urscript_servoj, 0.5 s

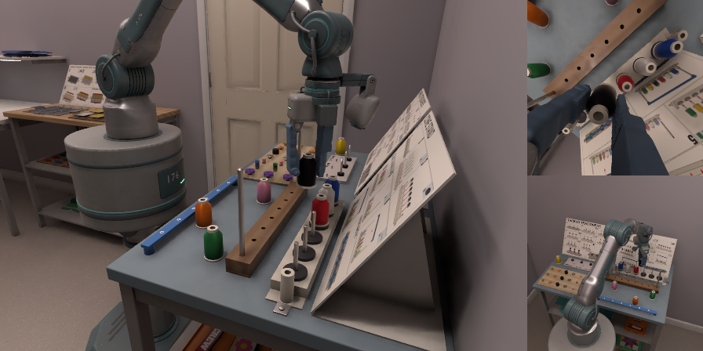R joints 20 42 80 1 58 43, 636 -213 166, 0 1 -100, 89 46 0, 37. Torso joints 236. Base. Camera 716 -834 395, -27 89 -37, 95 30 1
servoj([0.3413, 0.7386, 1.4008, 0.0090, 1.0041, 0.7440])
rq_move(149)
set_torso([0.236])
set_base([0.000, 0.000, 0.0000])

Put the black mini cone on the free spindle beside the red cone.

servoj([0.3689, 0.8551, 1.2794, 0.0020, 1.0053, 0.7687])
rq_move(184)
set_base([0.000, 0.000, -0.0001])
